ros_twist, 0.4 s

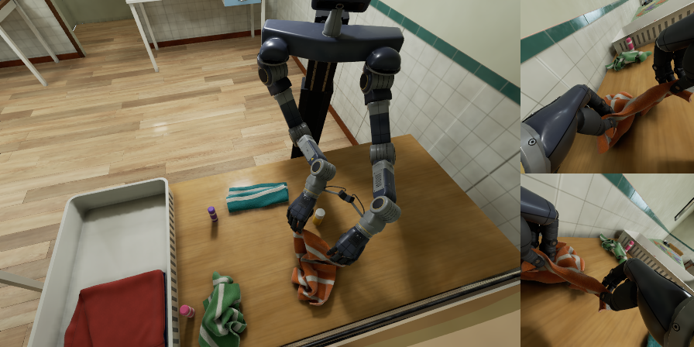R 632 -11 905, 28 0 -96, 82 -52 24, 3, tips 14 38 124, 22 57 126, 4 55 126, -12 50 122, -27 51 110. L 706 106 905, 12 -26 -96, -81 53 -25, 1, tips 16 -37 125, 23 -53 126, 4 -53 126, -12 -47 122, -28 -49 109. Base. Camera 1006 -88 1733, -58 -12 -80, -18 98 -1

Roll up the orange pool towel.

right_twist: {linear: {x: -0.006, y: 0.001, z: 0.120}, angular: {x: -0.13, y: -0.29, z: 0.01}}
right_gripper: {position: 0.000}
right_thumb: {thumb_x: 0.000, thumb_y: 0.000, thumb_z: 0.000}
right_index: {index_x: 0.000, index_y: 0.000, index_z: 0.000}
right_middle: {middle_x: 0.000, middle_y: 0.000, middle_z: 0.000}
right_ring: {ring_x: 0.000, ring_y: 0.000, ring_z: 0.000}
right_little: {little_x: 0.000, little_y: 0.000, little_z: 0.000}
left_twist: {linear: {x: -0.006, y: 0.007, z: 0.121}, angular: {x: -0.20, y: -0.22, z: -0.01}}
left_gripper: {position: 0.000}
left_thumb: {thumb_x: 0.000, thumb_y: 0.000, thumb_z: 0.000}
left_index: {index_x: 0.000, index_y: 0.000, index_z: 0.000}
left_middle: {middle_x: 0.000, middle_y: 0.000, middle_z: 0.000}
left_ring: {ring_x: 0.000, ring_y: 0.000, ring_z: 0.000}
left_little: {little_x: 0.000, little_y: 0.000, little_z: 0.000}
cmd_vel: {linear: {x: 0.000, y: 0.000}, angular: {z: 0.000}}
